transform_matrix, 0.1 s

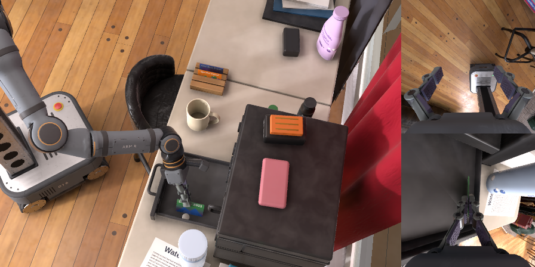R 341 -732 73, -7 -57 -82, -61 -62 49, 1. L 641 216 129, 0 0 -100, 0 -100 0, 106. Camera 121 -1111 1499, 24 35 -91, 85 -52 2
right matrix: 0.789 -0.611 -0.068 0.341 -0.531 -0.623 -0.574 -0.732 0.309 0.489 -0.816 0.073; gripper: 0.001
left matrix: 1.000 0.001 -0.002 0.641 0.001 -1.000 0.002 0.216 -0.002 -0.002 -1.000 0.129; gripper: 0.106

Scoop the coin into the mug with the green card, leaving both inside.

right matrix: 0.814 -0.564 -0.135 0.342 -0.505 -0.574 -0.644 -0.730 0.286 0.593 -0.753 0.074; gripper: 0.000
left matrix: 1.000 0.001 -0.001 0.641 0.001 -1.000 0.001 0.216 -0.001 -0.001 -1.000 0.130
